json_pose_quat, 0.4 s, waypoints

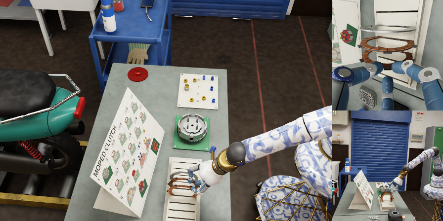R 664 74 134, 48 -12 -87, -61 66 -43, 17, tips 0 -16 146, 14 8 147, -15 9 146. Base. Camera 835 617 1212, -9 -64 -76, -99 15 -1
{"arm": {"position": [0.664, 0.074, 0.134], "rotation": [0.203, -0.379, 0.889, -0.154], "gripper": 0.017, "thumb": [0.000, -0.016, 0.146], "index": [0.014, 0.008, 0.147], "middle": [-0.015, 0.009, 0.146]}, "base": [0.000, 0.000, 0.000]}

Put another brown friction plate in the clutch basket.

{"arm": {"position": [0.674, 0.073, 0.118], "rotation": [0.199, -0.381, 0.890, -0.154], "index": [0.014, 0.008, 0.146], "middle": [-0.014, 0.009, 0.146]}}
